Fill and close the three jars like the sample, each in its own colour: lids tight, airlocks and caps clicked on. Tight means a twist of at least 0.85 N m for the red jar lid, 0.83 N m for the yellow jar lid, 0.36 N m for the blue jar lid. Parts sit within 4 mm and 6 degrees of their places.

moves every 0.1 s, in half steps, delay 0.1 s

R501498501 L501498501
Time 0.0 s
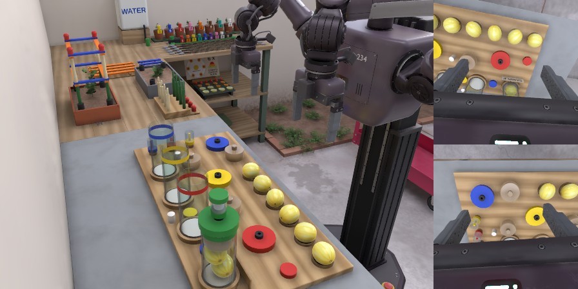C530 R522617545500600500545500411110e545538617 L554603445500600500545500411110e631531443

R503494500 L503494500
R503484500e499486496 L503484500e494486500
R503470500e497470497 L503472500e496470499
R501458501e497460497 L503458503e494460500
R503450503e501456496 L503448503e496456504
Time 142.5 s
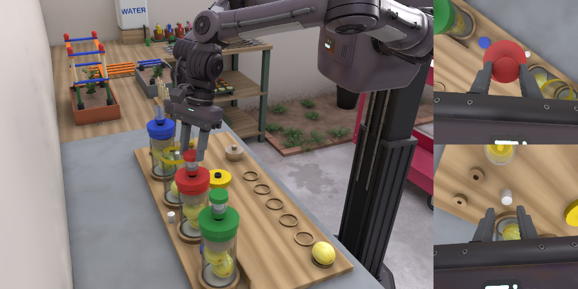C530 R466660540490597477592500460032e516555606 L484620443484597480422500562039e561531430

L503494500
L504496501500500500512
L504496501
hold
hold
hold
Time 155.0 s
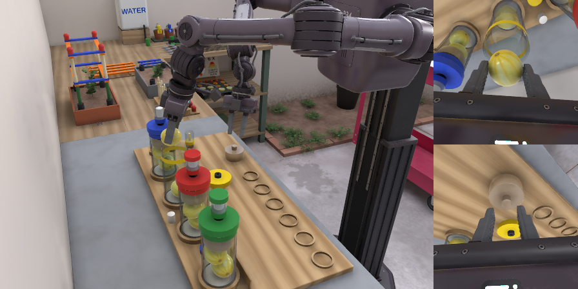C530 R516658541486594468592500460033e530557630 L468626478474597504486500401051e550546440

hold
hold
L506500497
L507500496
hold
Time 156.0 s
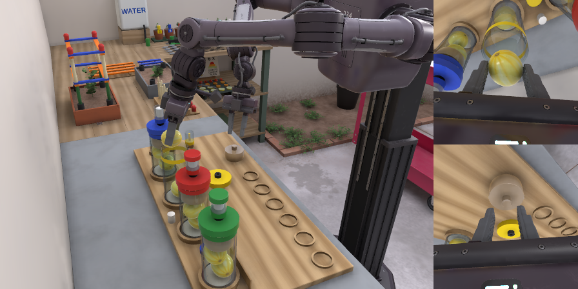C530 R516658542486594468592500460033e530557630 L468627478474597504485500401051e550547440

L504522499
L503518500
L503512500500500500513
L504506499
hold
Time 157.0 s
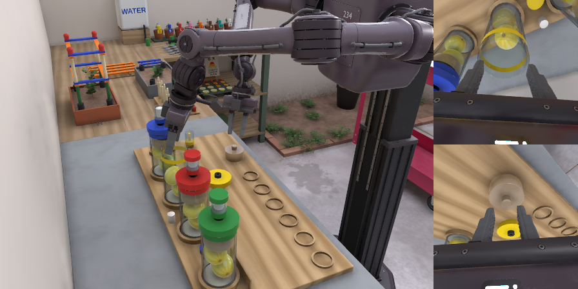C530 R516658542486594468592500460033e530557630 L468633478474597504485500401064e550550440

R499524487 L517482497500502500500
R496548476 L535468496500506497535
R499548476 L565472489499518493500
R500536483500500500475 L592486488497534489500e533480451
R500518492 L605512486496546487500e533488453
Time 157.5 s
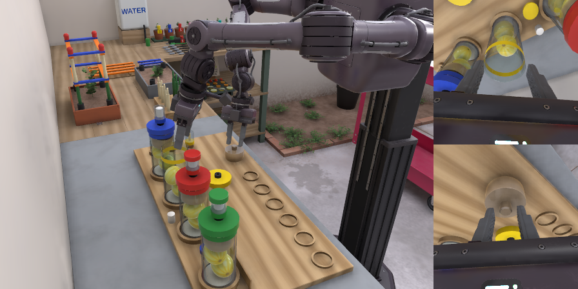C530 R514667538487594468592500460033e526561624 L478628476478597505475500403064e553547434

L608540486493552484500
Re503510500 L602564486490556482500
L592576488490556482500
L582580489490550484500
L574576489490542490500
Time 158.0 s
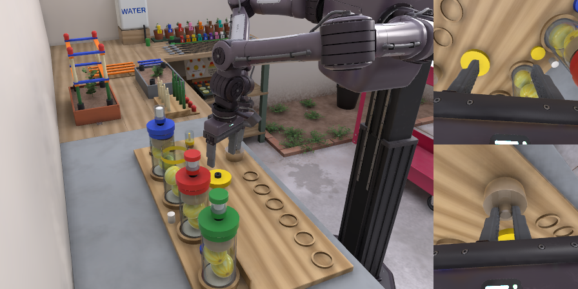C530 R514669537487594468592499460019e525563623 L505642473496600504432500427086e560548424

L555558490494526494500
L534536495497512497500
L517516497
hold
L503500500500500500500
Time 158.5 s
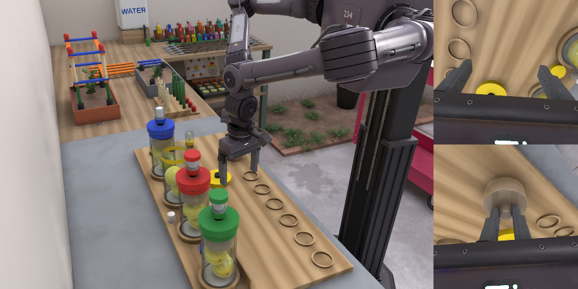C530 R514669537487594468592500460019e525563623 L515654471500600500420500440099e561553423

hold
hold
hold
R503498497
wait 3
R499472490
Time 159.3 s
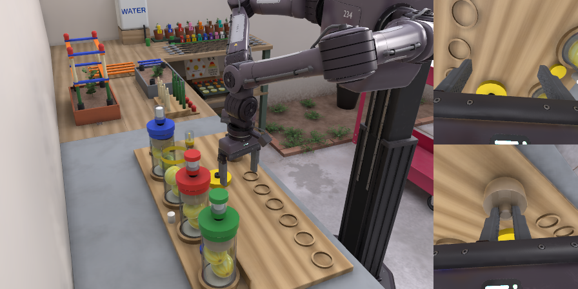C530 R514669537487594468592500460019e525563623 L515654471500600500420500440099e561553423

R492446477500498500500
R482422462501496501500
R475408449500492500500e475456463
R471402439500492500500e475452455
R468404436499492501500e478456452
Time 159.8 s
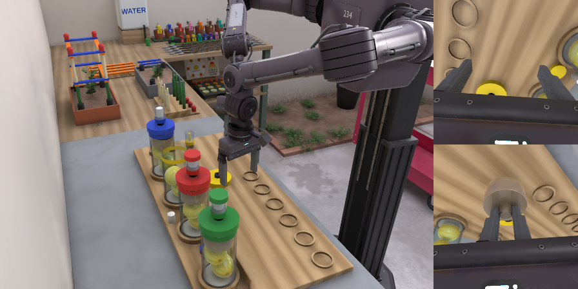C530 R510654529488594468593500463019e522556619 L515654471500600500420500440099e561553423

R466408435499490501500e480454449
R465410433500488500500 Le497496503
R462416428500488500500
R459422422499488501500 L503498500
R457434416500490503500
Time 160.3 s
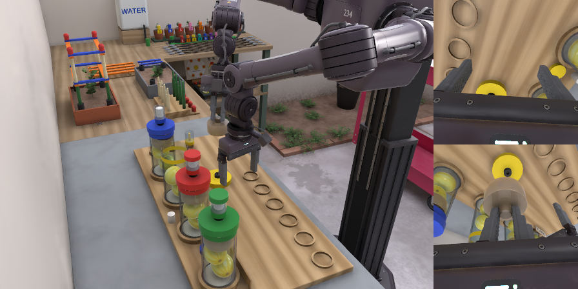C530 R499627509492594467597499474019e517543604 L515654471500600500420500440099e561552423

R452444412500490503500
R444462409499490501500
R435476412499492501500
R427498426500492500500
R424512440499494501500e508514400
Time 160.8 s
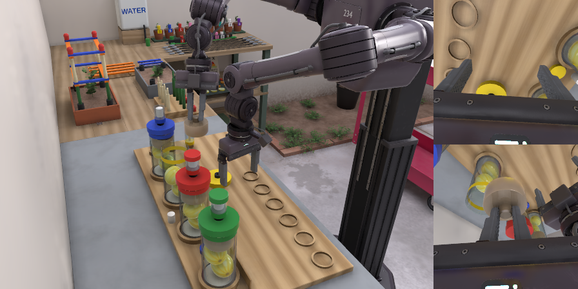C530 R483617484494594466599500483019e514539580 L515654471500600500420500440099e561552423

R438518463499496501500e510516422
R459514481
R480506497
hold
hold
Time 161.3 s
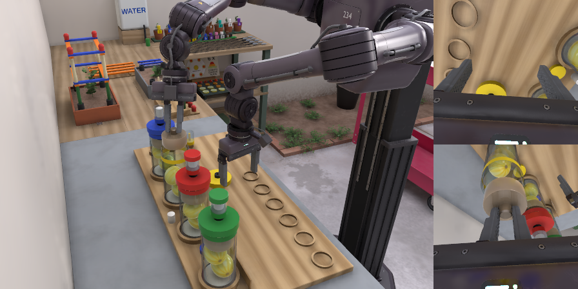C530 R470621476495594466599500486019e516542563 L515654471500600500420500440099e561552423

hold
hold
hold
R503500503
R503500506
hold
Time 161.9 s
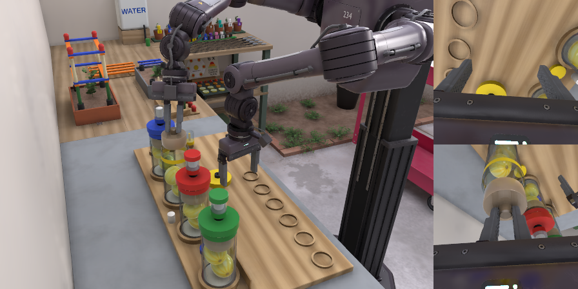C530 R470621477495594466599500486019e516542563 L515654471500600500420500440099e561552423

hold
hold
R503500506
R503504506
R503506506
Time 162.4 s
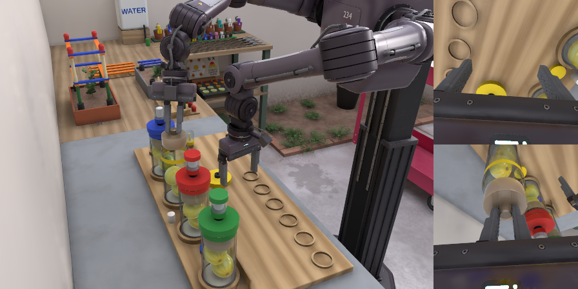C530 R470622477495594466599500486019e515542563 L515654471500600500420500440099e561552423

R501504504
R503504503
R503506503
R504512504
R503518503
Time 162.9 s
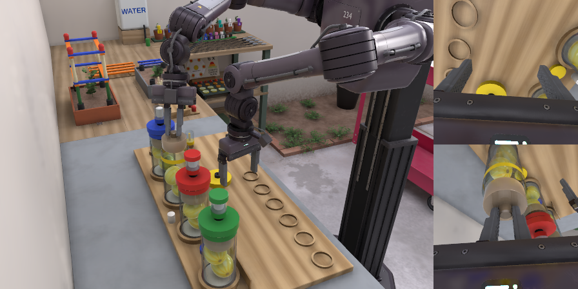C530 R470624477495594466599500486019e515543563 L515654471500600500420500440099e561552423

R503534503
R503548503
R504554504
R504550504
R506536503
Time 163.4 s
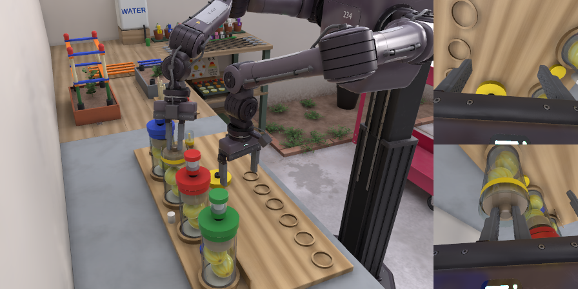C530 R470635477495594466599500486019e514550563 L515654471500600500420500440099e561552423

R506522503500500500510
R503508503500500500508
R503506503
hold
hold
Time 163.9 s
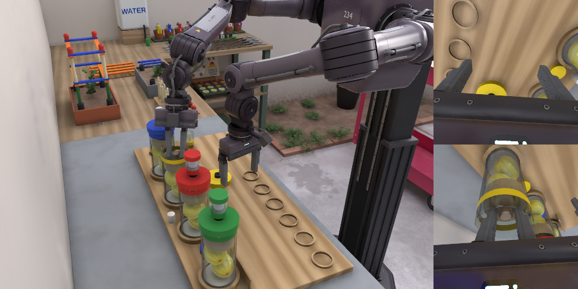C530 R470641477495594466599500486027e514553562 L515654471500600500420500440099e561552423

hold
hold
hold
hold
R503478511
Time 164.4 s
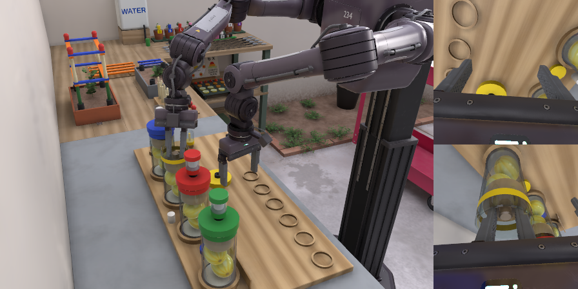C530 R470641477495594466599500486027e514553562 L515654471500600500420500440099e561552423

R506458520e499472516
R506446525501494501500
R508448531506484500540
R510456547517458500540
R511464562528432503540
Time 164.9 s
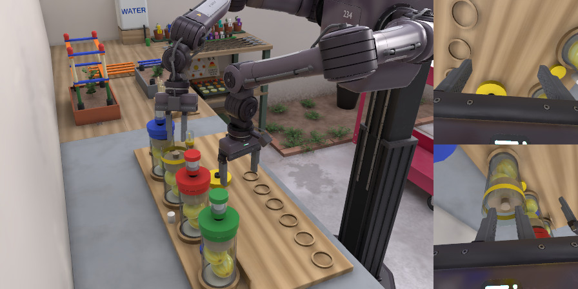C530 R471630484498595469600501495027e514546567 L515654471500600500420500440099e561552423

R510470567532420507540
R507474567534416511540
R504480566531416517540e521464468
R503484565527416521536e513468496
R501490566525416526500e504472524
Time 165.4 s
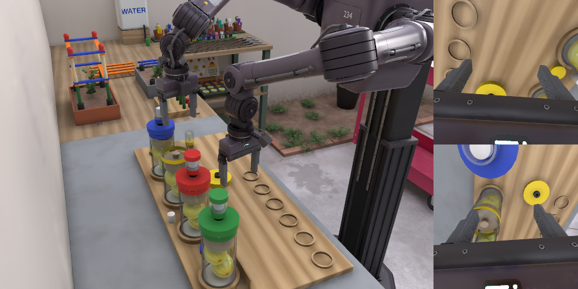C530 R473623501499600499575501567090e519532559 L515654471500600500420500440099e561552423

R497496568521416530500e497476551 L499498507
R494504568514414531500e494480576 L490504527
R497510568508420531500e498480589 L480510551
R502522576504444521500e494502596 L467514578
R507532586500472511500e488532602 L457518593
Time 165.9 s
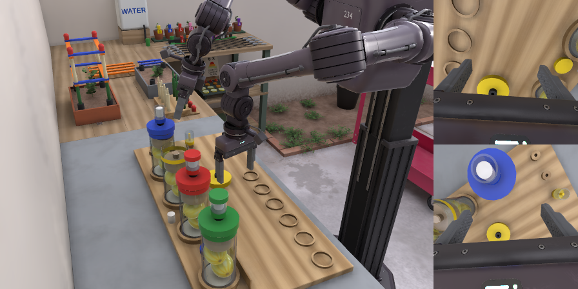C530 R472624519469595502507500600104e520524577 L512656478500600500420500440099e557554427

R507544595499488504500e488558610 L454520599
R508550596e494574605 L459518592
R508542576e501558575 L471514571
R508526548 L483508542
R507510518 L494502517
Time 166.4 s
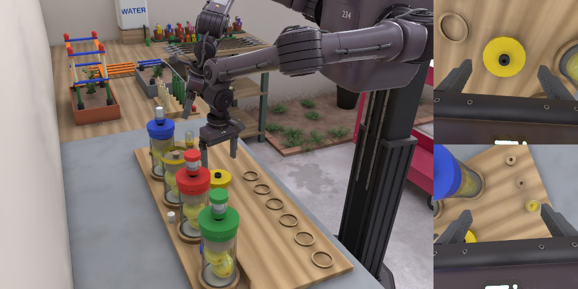C530 R473636542466594498498501600104e519537605 L501661502501600500420500440099e546559450

hold
hold
hold
hold
hold
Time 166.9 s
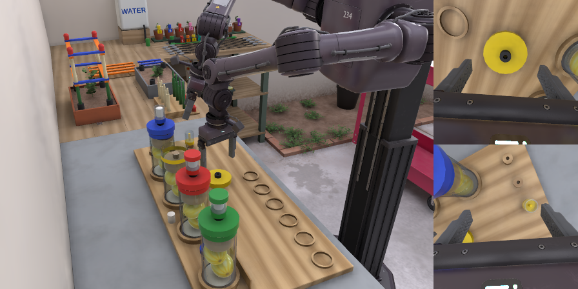C530 R473636543466594499498500600104e519538607 L500661503500600500420500440099e545560452

hold
R503496497501500501500
hold
hold
hold
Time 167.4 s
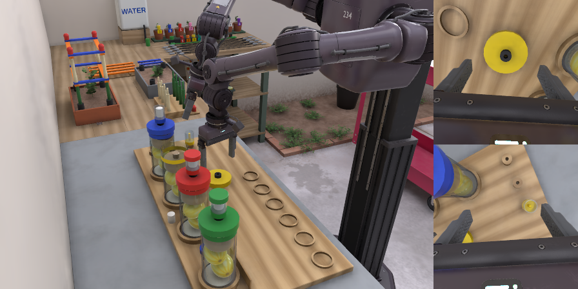C530 R473636543465594499498500600104e519538606 L500661503500600500420500440099e545560452

hold
R503498500 L503524500
L503548500
L504562499
L501562499
L501550499e500528520
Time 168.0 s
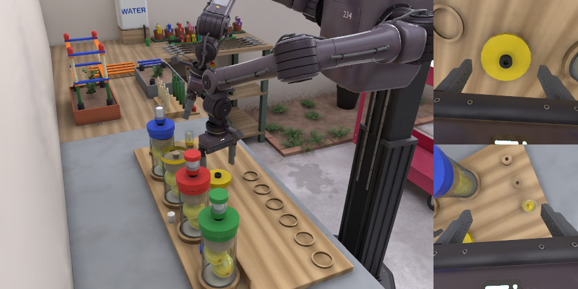C530 R473636544466594499498500600104e519538607 L500670503500600500420500440099e545566455

L504532499e498514518
L504514499e500510508
hold
hold
L501496499500500500475
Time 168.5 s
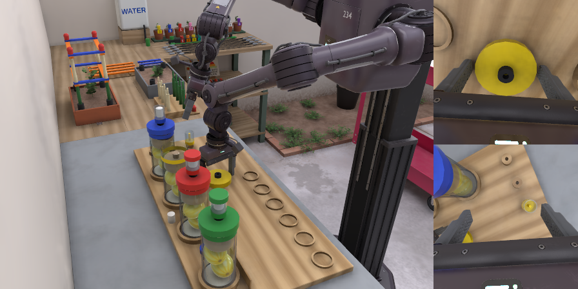C530 R473636544466594499498500600104e519538607 L500678503500600500420500440099e545570457

hold
hold
hold
hold
hold
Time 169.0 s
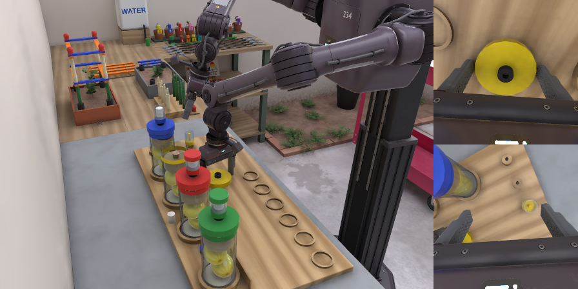C530 R473636544466594499498500600104e519538607 L500678503500600500420500440088e545570457

hold
hold
L501474499501488501500
L499446496501472501500
L497424489500448500500
L494412486499430499500
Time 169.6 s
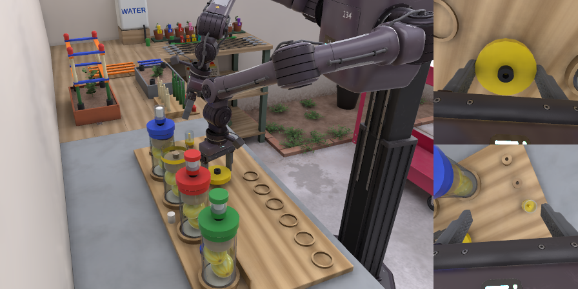C530 R473636544466594499498500600104e519538607 L499673503500600501426500432086e545568455

L490408482500420500500e500454483
L489410480500414500500e501434490
L486410477500414500500e503428494
R507498499 L483410477501416499500e504444496
R527490490 L478404469501424499500e509442494
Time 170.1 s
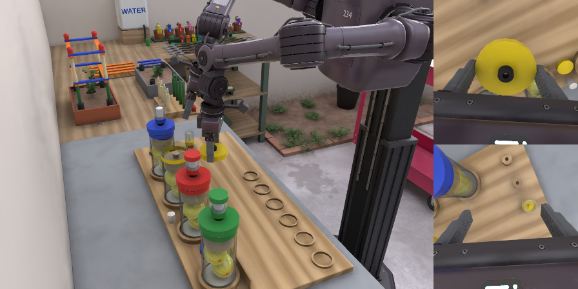C530 R473636544466594499498500600104e519538607 L496648498499600500493500400086e546553449

R551484478 L472400460500438500500e510434501
R582490466 L463418452500466500500e506442517
R603498457 L452440446500490500500
R611504452500500503500 L431478445
R608508447500498506500 L420512447500500500500e473530575
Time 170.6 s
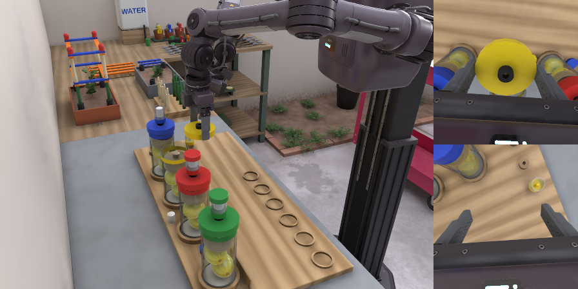C530 R490635537465594499498500600104e518536603 L486625487500600500537500407086e548538449

R596510435500496517500 L434524464e474536582
R582508421500494528500 L455516480
R561506403498492535500 L482508490
R539506388497492542500e533512309
R503516387496490547500e566500314
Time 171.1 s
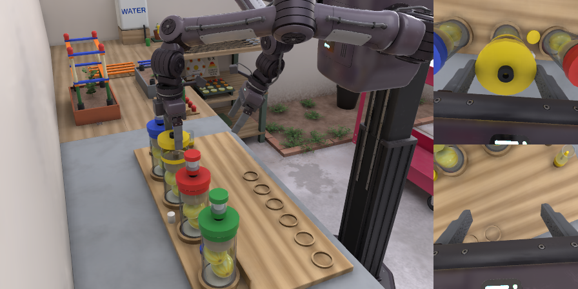C530 R512637517447585497494500600104e516537568 L470629479500600500537500407086e544545465

R467526392494490548500e576512346
R434532408493490547500e547562403
R416538423493490544500e509604460
R407542443493490538500e489610497
R410540457494492534500e487596510
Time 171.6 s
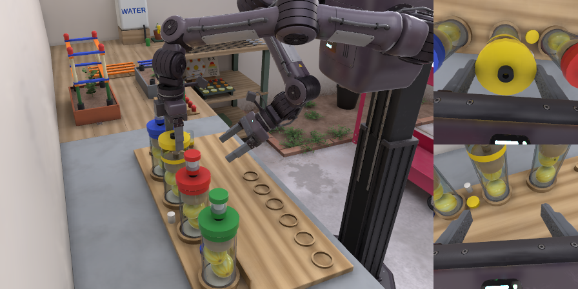C530 R502644489417555487485500599104e529550533 L470629478500600501537501407086e544545465

R431530473496494524500e491564514
R458520486497496514500e489538517
R479508496499498507500e493518513
hold
hold
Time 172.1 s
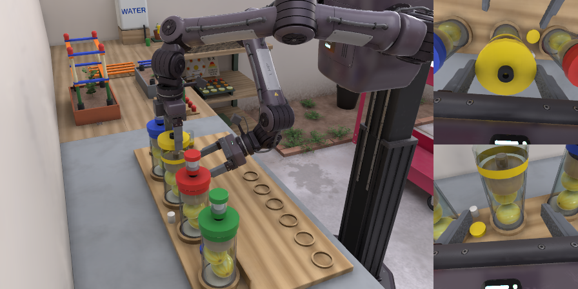C530 R485652481409537482480500598104e527566536 L470629478500600500537500407086e544545464

hold
hold
hold
L507498501
L508498503
hold
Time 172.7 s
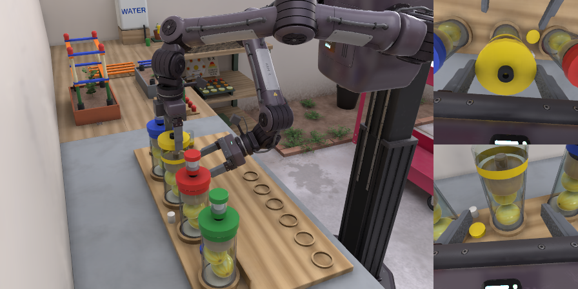C530 R485652482409537481480500598104e527566536 L470629478500600500537500407086e544545464

hold
hold
R477508497e491504511 L508512500497500506500
R452518491e487512521 L508520500494500511500
R438524488e489514520 L506518503496500513500
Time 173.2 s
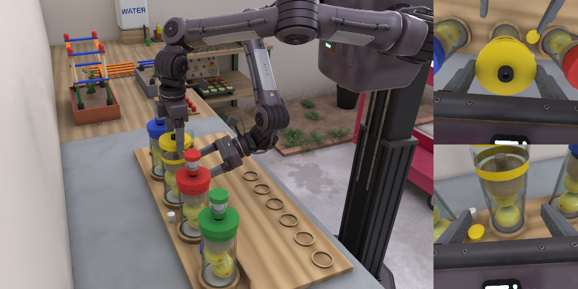C530 R481653481409537482480500598104e526566537 L471631478497600499537500407086e544544462

R438526488e493514513 L503512503497500508500
R443522491e496516510 L501504501499500504500
R455516491500498500460e496516510 L501500501
R476508496500498500460e499514507 L500498500
R493502501500500500460e497508506 L500502500500500497500
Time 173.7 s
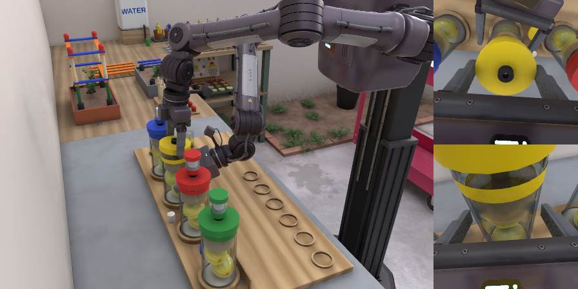C530 R466659478409537482480500598104e524571541 L470633478492600497537500407086e545544456

L503504500501500493500
R501498501500500500463 L504506501504500490500
L504512501504500490500
L507518501503500494500
R503498503 L507512501499500499500
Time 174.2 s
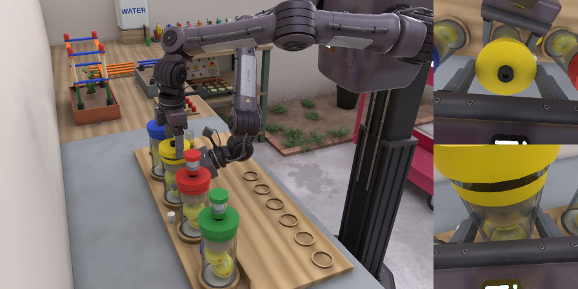C530 R466660478409537482480500598077e524572542 L470635478499600500537501407086e543548463

hold
hold
hold
hold
L507512501499524499500
L507512501499550499500
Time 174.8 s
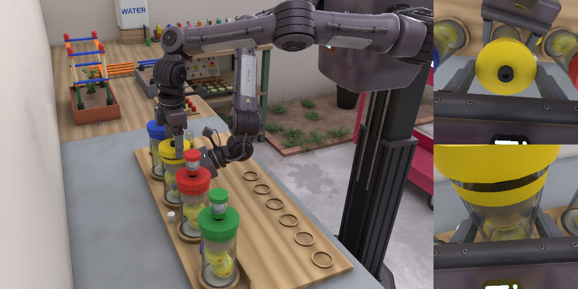C530 R466660478409537481480500598077e524572542 L470635478499600500535500406086e543549464

L507512501499576499500
L508512500499594499500
L508512500497600500500e499508504
L507512499497602500500e497514506
L506512500497602500500e497512508
